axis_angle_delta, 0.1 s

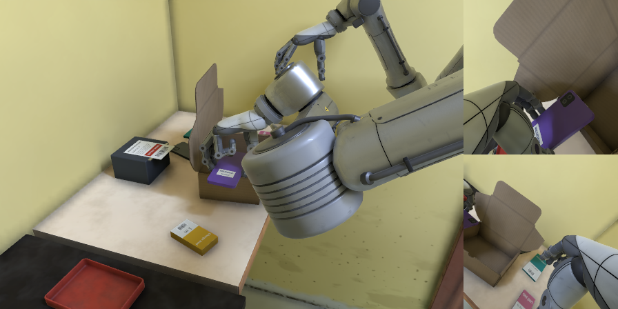R 521 -355 241, 12 7 -99, 97 19 13, 104, tips 9 -10 133, 25 112 135, 7 113 135, -11 113 131. L 609 4 129, 11 18 -98, -99 -6 -12, 58, tips 12 -13 134, 26 -87 136, 7 -87 135, -11 -47 60. Base. Camera 378 637 544, 29 -82 -50, -94 -33 -1

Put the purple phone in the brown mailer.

right position: 0.0 0.0 0.0; ring: 0.0 0.0 0.0
left position: 0.4 -5.9 1.1; rotation: 0.07 0.89 0.46 2.3; gripper: 4.4; thumb: 0.0 -2.0 -0.3; index: -0.1 1.0 -0.1; middle: 0.0 0.9 -0.2; ring: 0.0 0.1 0.0
base: 0.0 0.0 0.0
